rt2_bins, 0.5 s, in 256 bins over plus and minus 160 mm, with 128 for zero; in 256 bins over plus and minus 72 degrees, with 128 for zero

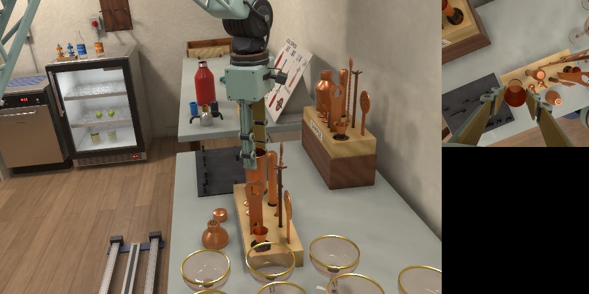R 811 16 156, 0 -1 -100, -95 -31 0, 57. Camera 123 -583 613, 62 66 -43, 69 -71 -8

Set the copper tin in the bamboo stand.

0 128 128 105 128 128 128 189
